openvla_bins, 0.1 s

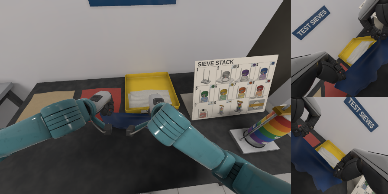R 31 63 483, 0 50 87, -1 -87 50, 0, tips 15 38 125, 21 51 125, 3 47 125. L -141 54 489, 3 50 87, -14 86 -49, 0, tips 16 -38 125, 22 -51 126, 4 -48 126. Base. Head 0 48. Camera 1353, 0 -67 -74

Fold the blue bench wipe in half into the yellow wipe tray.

131 120 130 130 127 127 0 128 128 128 128 128 128 128 128 128 131 121 130 130 127 127 0 128 128 128 128 128 128 128 128 128 128 128 128 128 128
